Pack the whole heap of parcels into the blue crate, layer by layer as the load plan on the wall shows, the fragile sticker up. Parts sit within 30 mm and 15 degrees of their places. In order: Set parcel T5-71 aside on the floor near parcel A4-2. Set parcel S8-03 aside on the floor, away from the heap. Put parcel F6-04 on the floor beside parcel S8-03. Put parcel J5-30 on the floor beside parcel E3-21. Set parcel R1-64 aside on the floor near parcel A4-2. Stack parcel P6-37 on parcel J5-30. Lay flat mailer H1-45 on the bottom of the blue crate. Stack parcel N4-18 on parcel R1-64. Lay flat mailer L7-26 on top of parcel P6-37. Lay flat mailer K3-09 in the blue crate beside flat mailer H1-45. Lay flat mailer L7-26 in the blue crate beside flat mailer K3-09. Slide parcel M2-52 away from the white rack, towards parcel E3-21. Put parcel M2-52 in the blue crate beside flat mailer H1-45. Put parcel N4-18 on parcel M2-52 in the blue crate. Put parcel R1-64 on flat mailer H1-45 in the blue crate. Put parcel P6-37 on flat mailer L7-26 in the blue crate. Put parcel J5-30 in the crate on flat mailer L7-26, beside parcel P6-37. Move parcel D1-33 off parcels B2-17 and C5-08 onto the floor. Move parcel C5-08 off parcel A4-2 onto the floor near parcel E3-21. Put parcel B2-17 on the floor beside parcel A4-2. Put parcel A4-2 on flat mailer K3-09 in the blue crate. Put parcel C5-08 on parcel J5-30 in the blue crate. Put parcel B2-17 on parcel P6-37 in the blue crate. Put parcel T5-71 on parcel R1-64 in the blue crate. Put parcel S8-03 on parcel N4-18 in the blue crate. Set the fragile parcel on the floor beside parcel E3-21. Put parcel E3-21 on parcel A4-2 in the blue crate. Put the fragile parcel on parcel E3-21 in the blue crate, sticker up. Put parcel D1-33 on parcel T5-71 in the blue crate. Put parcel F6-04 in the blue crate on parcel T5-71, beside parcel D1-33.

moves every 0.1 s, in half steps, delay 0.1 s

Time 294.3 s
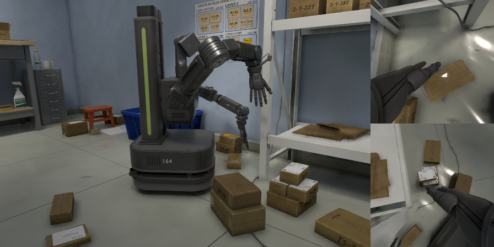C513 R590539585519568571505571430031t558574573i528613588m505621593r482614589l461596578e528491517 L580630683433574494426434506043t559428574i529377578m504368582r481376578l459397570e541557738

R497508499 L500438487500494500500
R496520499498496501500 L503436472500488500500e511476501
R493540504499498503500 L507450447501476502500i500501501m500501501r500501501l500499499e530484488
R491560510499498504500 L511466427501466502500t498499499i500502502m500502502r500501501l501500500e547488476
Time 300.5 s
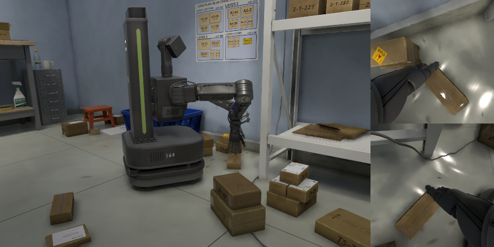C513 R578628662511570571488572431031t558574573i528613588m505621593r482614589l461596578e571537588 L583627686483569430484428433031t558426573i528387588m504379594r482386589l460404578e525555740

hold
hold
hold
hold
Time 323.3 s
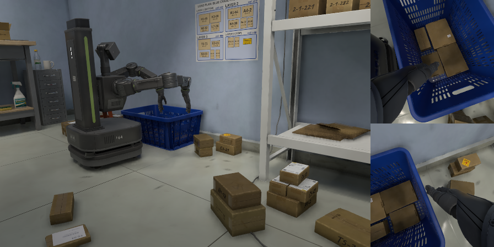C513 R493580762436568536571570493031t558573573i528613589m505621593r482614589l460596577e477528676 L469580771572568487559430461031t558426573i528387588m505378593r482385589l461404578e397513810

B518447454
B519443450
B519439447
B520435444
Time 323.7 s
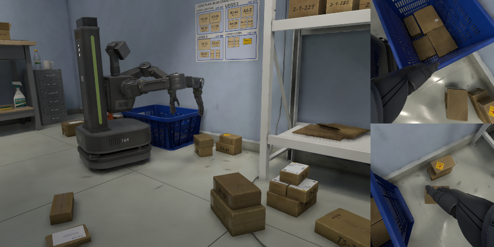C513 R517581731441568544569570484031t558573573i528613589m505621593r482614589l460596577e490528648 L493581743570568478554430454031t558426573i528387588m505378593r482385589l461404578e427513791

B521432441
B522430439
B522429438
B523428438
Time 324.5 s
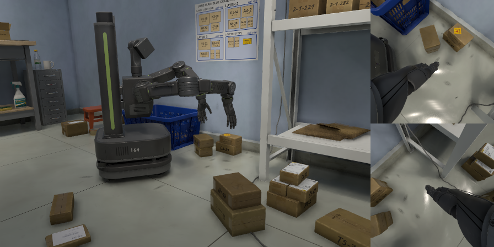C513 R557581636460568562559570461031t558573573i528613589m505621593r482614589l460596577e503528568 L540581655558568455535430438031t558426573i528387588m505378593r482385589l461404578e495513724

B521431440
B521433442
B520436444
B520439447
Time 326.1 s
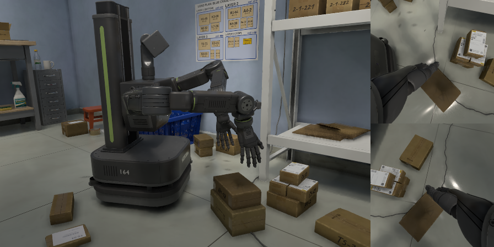C513 R557580502492568573536570439031t558573573i528613589m505621593r482614589l460596577e478528464 L550581526531568434503430429031t558426573i528387588m505378593r482385589l461404578e540513608

hold
hold
R501522515500498500500 L498522513500498500500e514526510
R501546527 L498546526e521540518
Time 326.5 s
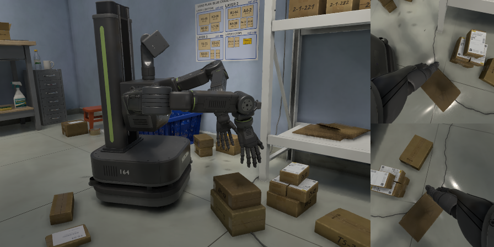C513 R557580502492568573536570438031t558573573i528613589m505621593r482614589l460596577e478528464 L550581526532568434503430429031t558426573i528387588m505378593r482385589l461404578e540513608

R500576532500496500500 L499576530e525558519
R500594525 L498594526499498498500e522568509
R499594515500498500500 L499594517e520578502
R499582509 L497582509
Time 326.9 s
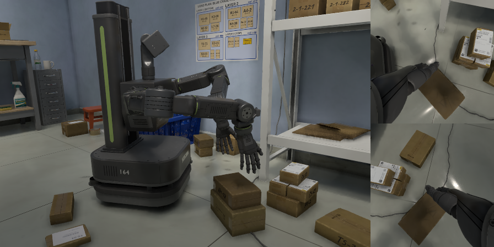C513 R557590505491568573536570439031t558573573i528613589m505621593r482614589l460596577e480531465 L550590530532568434504430429031t558426573i528387588m505378593r482385589l461404578e543520610

R499554504 L497554505
hold
L498510501
hold
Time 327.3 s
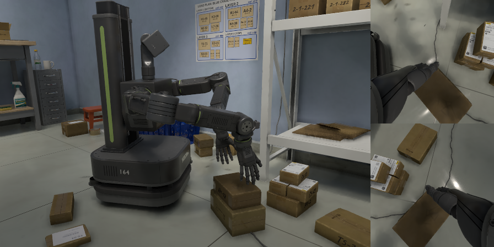C513 R557600506490568573537571439031t558573573i528613589m505621593r482614589l460596577e482534466 L549600531533568434504429429031t558426573i528387588m505378593r482385589l461404578e545528610

hold
hold
R500526500 L500526500e504538499
R500552500 L500552500500498500500e506570498
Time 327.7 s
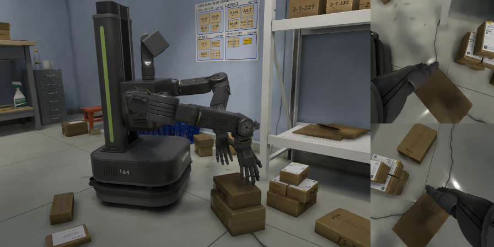C513 R557601506490568573537571439031t558573573i528613589m505621593r482614589l460596577e482535466 L549601531533568434504429429031t558426573i528387588m505378593r482385589l461404578e545528610

R499566498498498501500 L500568500e506578498
R500564500e512520504 L500566500e502574499
R498562501e512528511 L500564500e498564494
R498562501e511526509 L500562500e497562497
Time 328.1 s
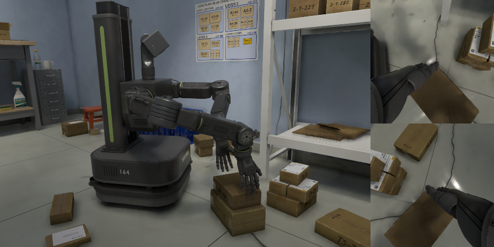C513 R557610506490568573537570439031t558573573i528613589m505621593r482614589l460596577e484538467 L549610531533568435504430429031t558426573i528387588m505378593r482385589l461404578e545538610

R498552501 L501552502e496558501
R498540501i499498502m500496504r500496503l501497503 L500538500500500500500i499503503m500502501r500501501l500501501e496548499
R498522507i500499500m500498502r500498502l501498502 L501522497m500504503r501503502l501503502e496538499
R497510509t499501500i500498501m500496503r500496503l501497503 L503510491i499505504m500505504e494530496
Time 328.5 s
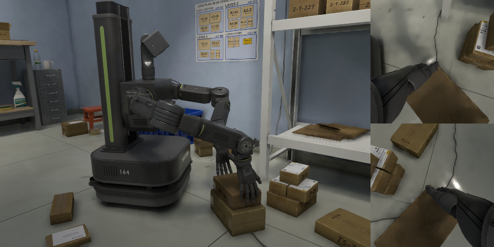C513 R557618506490568573537570439030t558573573i527612589m505620595r482612591l461594579e486541468 L550618531533568435504430429030t558426573i527388590m505380594r482386590l461404578e545547610

R496502514t497502499i499495503m500494504r501494505l501496503 L503504489i500505503m500507505r501503502l501503502e494530494
R496498514t496503499i499491507m500490507r501491506l502494505 L504500486i500505503m500506504r501506504l501505503e493526492
R496498512t496503499i499491506m500490506r501491505l502494504 Li500501501m500501501r500501501l500501501e495522497
Rt496503499i499491506m500490506 Lt499499499i499504503m500502501r500502502l500502502
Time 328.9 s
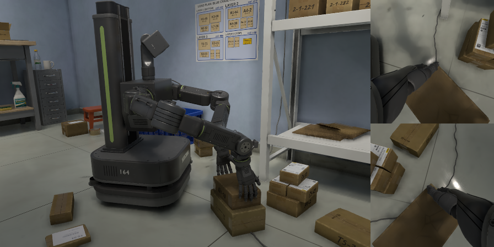C513 R557619507490569572537570439023t555576572i527608593m505614599r483607594l462592581e486542468 L550619529533569435505430429025t558426573i527392592m505385598r483391593l462407580e544551609

Rt497502499i499493504m500492504r501493504 Lt497497499i499507505m500505503r500503502l501504503
Rt505497501i499499501m499500500r500500501l500499501 Lt496497499i499511507m500509506r501507505l502507505
Ri499499501 Lt496497499i499512507m500510506r501508505l502508505
Lm500511506r501508505
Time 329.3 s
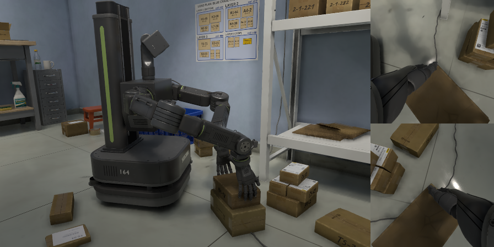C513 R556619508490569572537569438022t555576572i526607593m505613599r483607595l462591582e486541468 L550619529533569436505431428022t555424572i527392593m505386599r483392594l462408581e544552609

Ri500495503l501496502 Lt498499499i499508505m500509505
Rm500497502r501496502 Lt504503501i500501501m499500500r500501500l500502501
Ri500493504m500496503r501495503l502494503 Li499501501m500499500
R499488509i500492505m500495503r501494503l502494504 L502486493
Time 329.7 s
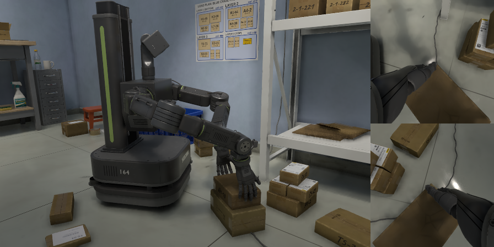C513 R556619508490569571537569438025t558574573i526608592m504614598r482608594l462592581e486541468 L550619529533569436505431428021t554424572i527393594m505387600r483393595l462409582e544553609

R499474509l502494504 L502472493l501503503e501500504
R499448509i499492505r501495503l501494504 L503448495i499505503r500504502l501505503e506474504
R499424509m500496502r501495502l501494504 L502422493i500506504m500504502r500505503l501506504e508438499
R497402509i499492504 L502400493i500507504m500505502r500505504l502507504e508406493
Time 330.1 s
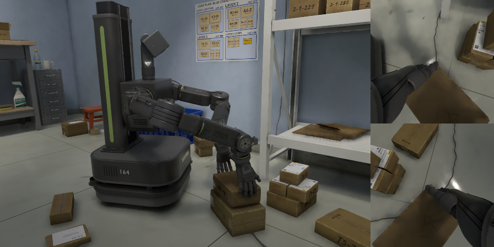C513 R557615508490569572537569438023t558574573i527606594m505613600r483606595l462590582e486540467 L550615529533569436505431428025t557426572i526392592m505385599r483392594l462408581e544552610

R497388509i499492504m500496503r501495502l502494503e489478493 L502384493i500508504m500505502r501505504l502507505e504390494
R497380509r501496503e480460492 L502378493i499508505m500505503r501506504l502508505e498386494
R497376509i499492505r501496503l502493503e484454495 L502374493i499509505e493388498
R496380514504498501500e489452499 L501380496496496499500m500505503r501506504l502508505e487390500
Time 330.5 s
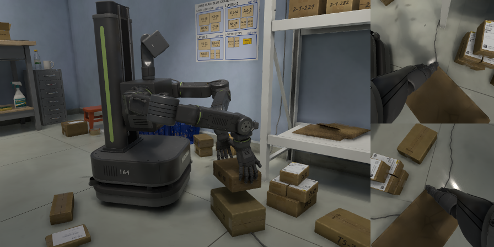C513 R557599507490570571537569438022t558574573i526605594m505612600r483606595l462590582e482535466 L550599529533569436505431428023t557426572i526393593m505387599r483393595l462409582e545537610

R498386518504494501500l502493504e495458504 L497384497496492499500i499509505m500505503l502508505e482394502
R499404528504484501500 L491404503496482499500i499509505r501506503l502508505
R503428539505472503500i499491505 L484428510495472497500i499509505l502509504
R504454549503460503500m500496502r501495503e535472524 L478452516497460497500
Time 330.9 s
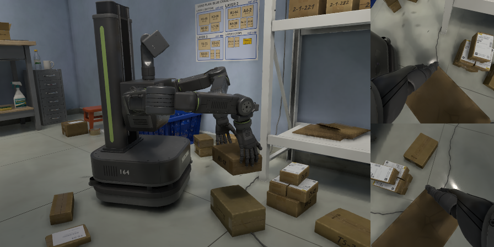C513 R557582509488570571540569439022t558574573i527606594m505612600r483606595l462590582e481528466 L549583530535570438508431428022t557426572i527394594m505388600r483394596l462410583e543520610

R505470558503454503500e542466530 L477468518497452497500i499509505r500506503
R504480562503450503500l502492505e548468535 L475478519495448497500i499509505l502508504
R503484566505448503500m500496502e549468538 L475482521495446497500i499509506m500504503
R501486567505446503500i498490505e549472540 L477484520495446497500
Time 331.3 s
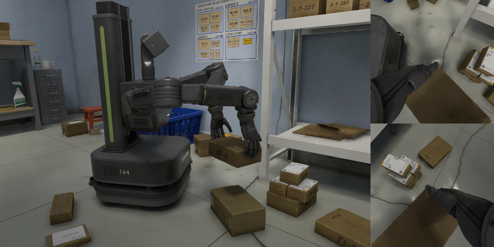C513 R558578515471570565553569450022t558574573i527606594m505612600r483606595l462590582e486523470 L545578535549570448524431431021t557426572i526394594m505388600r483395596l462411582e541515610

R500486570505446503500e548476541 L479486520497446497500i499510506e484476484
R500488570503448503500e548478543 L481486519497446497500r501505503l502508505e482472483
R498488570503448503500l502491505e547478545 L483486518496444495500e480468484
R496488571503448503500i499489506e546476550 L485486518496444495500i499511505e478468484
